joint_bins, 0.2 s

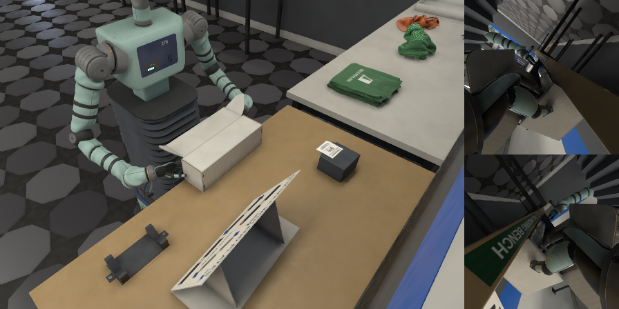R joints -4 29 -11 95 -66 58 -37, 423 -184 841, 92 37 10, -37 93 -4, 16, tips 13 25 104, 18 53 105, 4 53 105. L joints -8 25 -11 99 -67 53 -36, 411 172 842, 95 -31 10, 31 95 3, 12, tips 13 -27 105, 18 -51 106, 3 -51 105. Torso joints 270. Base. Camera 1113 -639 1705, -50 52 -69, 73 69 -1

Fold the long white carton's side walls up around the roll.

128 128 128 128 128 128 128 30 128 129 128 128 125 128 127 125 128 128 128 128 128 128 128 128 0 128 128 128 128 131 128 128 130 128 128 128 128 128
